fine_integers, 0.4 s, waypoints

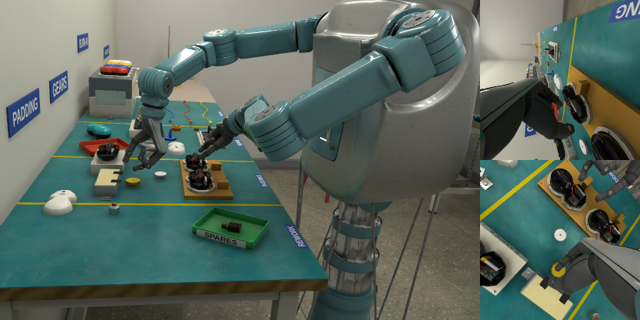R 581 -144 57, 68 -1 -73, -73 1 -68, 8, tips 15 30 124, 16 63 126, 6 43 74. L 391 -212 71, 70 -5 -71, 5 100 -2, 27, tips 15 -18 125, 15 -76 126, 6 -44 74. Base. Camera 528 940 431, -20 -93 -31, -98 18 9
58109,-14404,5739,-17788,17965,-7087,806,1525,3004,12449,1580,6283,12556,647,4337,7412,39076,-21189,7149,479,23675,-534,2704,1459,-1777,12459,1512,-7593,12599,629,-4368,7390,0,0,0

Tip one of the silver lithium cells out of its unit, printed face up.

58574,-14083,5339,-17783,17921,-7120,812,1543,3005,12454,1572,6317,12562,644,4334,7419,38786,-22763,6549,590,23627,-569,2680,1467,-1765,12461,1512,-7572,12601,628,-4383,7365,-56,-10,0
